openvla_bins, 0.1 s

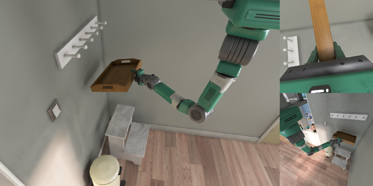R -55 -144 1232, -63 -35 69, 18 80 57, 45. Base. Camera 1785, 6 -75 -66

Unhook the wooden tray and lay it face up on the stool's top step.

131 136 141 130 120 132 80 128 128 128
